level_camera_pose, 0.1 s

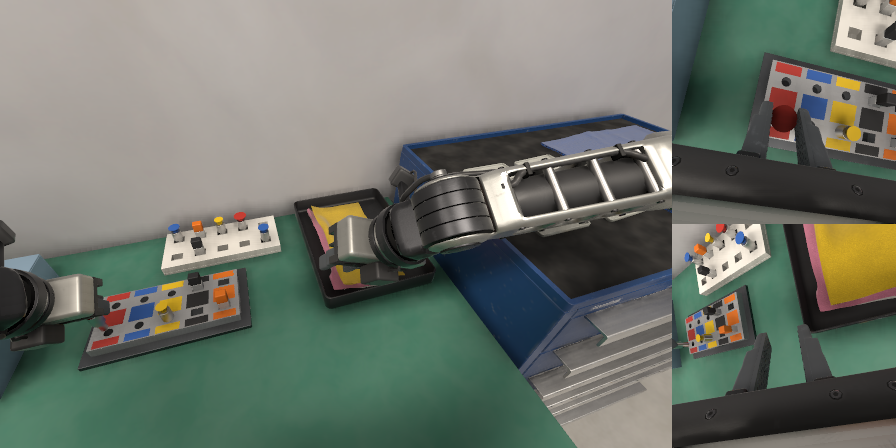R 3 336 311, -50 76 42, 87 42 26, 29. L -358 382 260, -16 84 52, 96 0 30, 24. Base. Head -20 40. Camera 466, 0 64 77, 100 0 0
R501584328450576542587542526029 L411595315484584552596500530024 B500500500 E500500

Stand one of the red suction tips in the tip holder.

L411596315484584552596500530000
